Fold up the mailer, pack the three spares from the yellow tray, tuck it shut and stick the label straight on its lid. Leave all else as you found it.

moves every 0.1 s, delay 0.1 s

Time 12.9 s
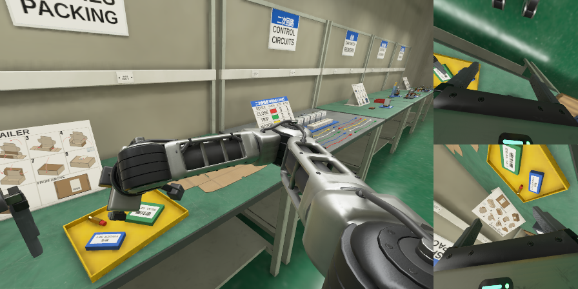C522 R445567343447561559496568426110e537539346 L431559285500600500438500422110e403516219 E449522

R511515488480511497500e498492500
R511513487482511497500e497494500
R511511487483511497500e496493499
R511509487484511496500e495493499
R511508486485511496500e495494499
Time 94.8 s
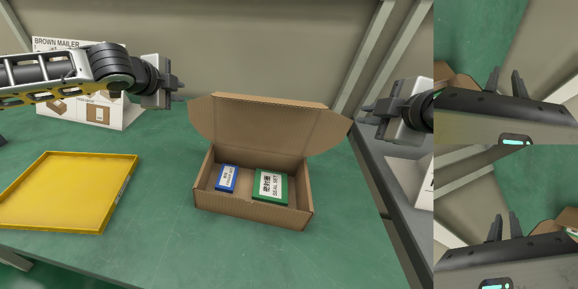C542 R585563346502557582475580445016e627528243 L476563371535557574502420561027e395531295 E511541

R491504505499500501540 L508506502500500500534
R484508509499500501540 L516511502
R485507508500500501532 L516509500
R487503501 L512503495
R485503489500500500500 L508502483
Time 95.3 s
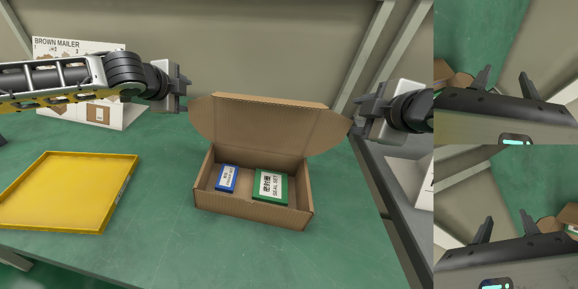C542 R580565348502557582474579445060e625528248 L481566372535557574502421561061e398532298 E511541

R479505480500499501500e500499499 L509505472499501499500
R472504477499498506500 L514504467497503495500
R468502480499496510500 L519502468495504491500
R470499485498493512500e500502497 L519499473493507490500e496498496
R471498487497490512500e502498494 L521498475491511491500
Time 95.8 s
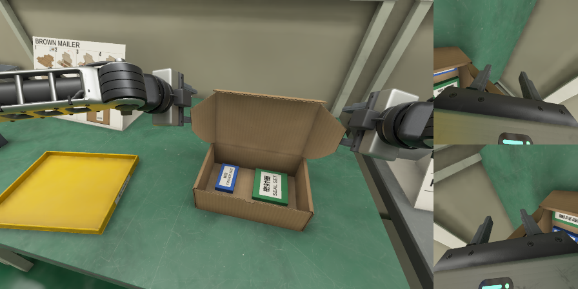C542 R568567338493558581470576442060e626528246 L487567357542558570499423564061e396533296 E511541

R478500492495488510500e502497494 L517500483491512493500
R485502497493486508500 L513502490491514496500
R488502501494484505500 L511503495492516499500
R489503501495483502500 L510502496494517500500
R490504500496482500500 L508504495496518502500
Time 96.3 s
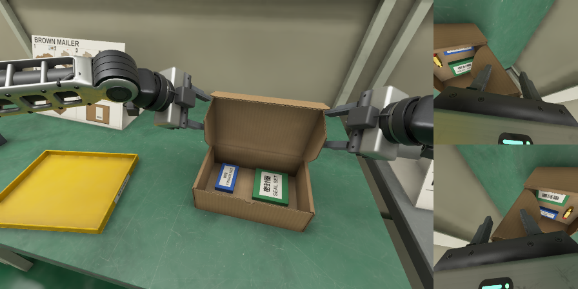C542 R558566336465564569477565428060e626526245 L495567351562564546512434574061e396531296 E512541

R490504497497482498500 L507506492498518504500e505496504
R489506491499482496500 L506507486501518504500
R485509484500481495500 L506508480502519504500
R486511481501482495500 L504510477503518504500
R487513479502482495500 L503512476504518503500
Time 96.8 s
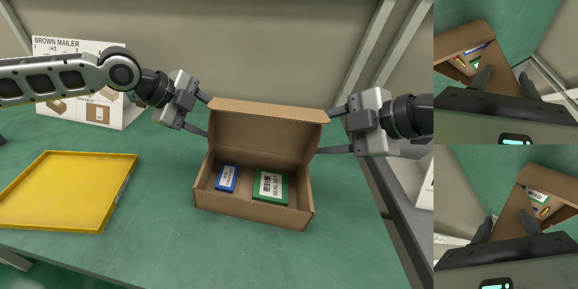C542 R553569332450568554504563423060e625526246 L498569345569568526538436567061e397531297 E511541

R489515479503482496500 L501515477505518503500
R491517481503482496500 L500517479505518502500
R492519481504482497500 L498520479505518501500
R496518482504484497500e502507495 L497520481504516500500
R513505487502490498500e504502487 L498513488503510500500
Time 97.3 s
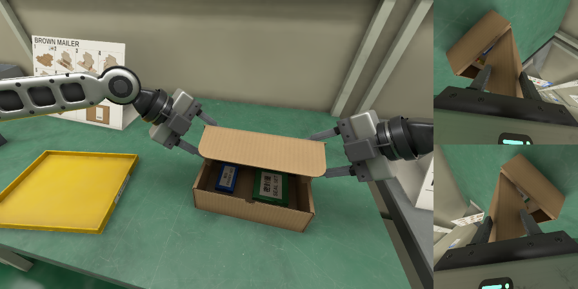C542 R548578321439569538536567435060e627532244 L498578333572569507561433542061e395537295 E511541

R528492494e507500478 L500505495501504501500
R522492497e504500485
R508497499
hold
hold
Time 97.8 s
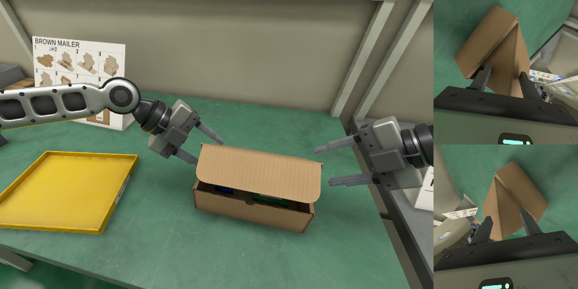C542 R556577318437570535540567438060e628532238 L498581331572569504563432537061e395537295 E511541

R499487486496506499460 L498501497500500500534
R498474471491513498460 L495502495
R494472468489516497460 L492502493
R488478473489516497473 L492501494
R477488482489515497500 L492502495
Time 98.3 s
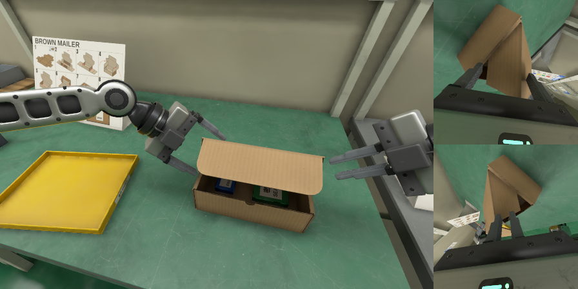C542 R554567307447576537529557423003e629528232 L495581329572569504563432537095e392538292 E512541

R467497489489515497500 L493501495500501501500
R460504495489515498500e483476546 L495501497
R456508498489516498500e476474554
R454510498489516497500e468476558 L499501499
R457512499490515498500
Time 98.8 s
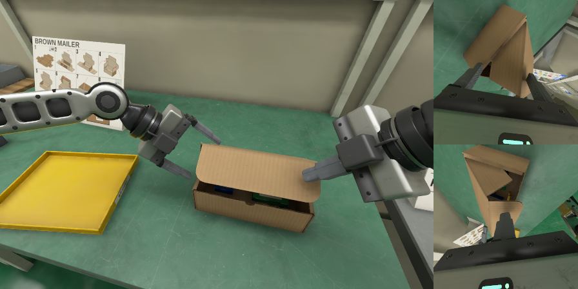C542 R534568302462586533507538408000e618516257 L493582327572569503564432537095e391538290 E511541

R475521505494509499500 L499502499
R494530510497503500500 L499502498
R503530512 L499504496
R504527510 L499506495
R503523506 L498509494
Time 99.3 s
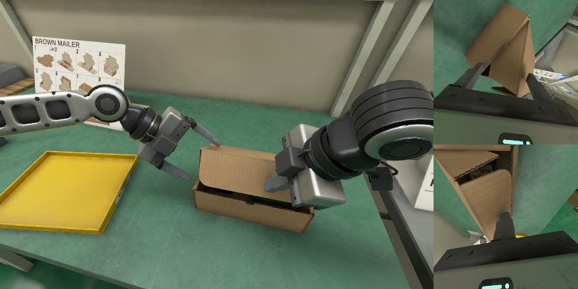C542 R525581306466589530497531405000e611520268 L493583326572570503564433537095e390538290 E511541

R501520501e500509503 L498511493
R500519497e499506503 L499512493
R499516493 L499513493
R502503486 L498515493
R507490482 L498518493
